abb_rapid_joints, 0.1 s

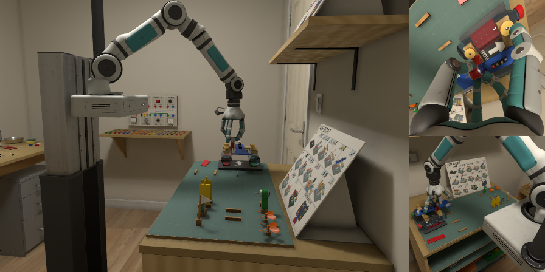R joints -26 43 96 -1 41 23, 568 250 1023, 0 -1 -100, 100 8 0, 22, tips 0 -18 146, 89 -29 145, 11 15 146, -12 16 146, -89 -29 145. Torso joints 861. Base. Camera 600 -1149 1245, -12 98 -15, 99 12 1
MoveAbsJ [-26.4,43.5,95.9,-1.1,40.7,22.9], vmax, fine, tool0;
g_MoveTo 22.3;
Set_thumb [0.0,-18.3,145.9];
Set_index [88.9,-28.8,145.4];
Set_middle [11.1,15.4,146.2];
Set_ring [-12.0,16.2,146.1];
Set_little [-88.8,-28.7,145.4];
Set_torso [860.7];
Set_base [0.0,0.0,0.0];

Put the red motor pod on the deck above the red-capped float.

g_MoveTo 22.8;
Set_thumb [0.0,-19.5,146.0];
Set_index [89.0,-28.3,145.9];
Set_middle [11.2,16.4,146.2];
Set_ring [-12.0,17.2,146.0];
Set_little [-88.7,-28.8,145.2];
Set_base [-0.1,0.0,0.0];
